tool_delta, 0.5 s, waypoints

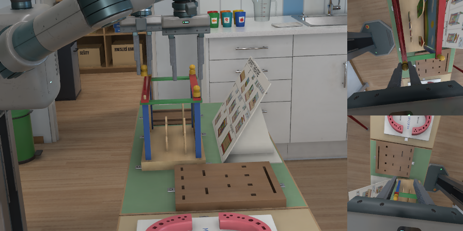R 25 353 1434, 0 100 0, -100 0 -1, 60. L -105 368 1578, 0 99 -13, 100 0 2, 21. Base. Camera 660, -1 31 95, 100 4 0

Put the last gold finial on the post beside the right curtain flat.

R499500500 L486496551500499500480 B500500500
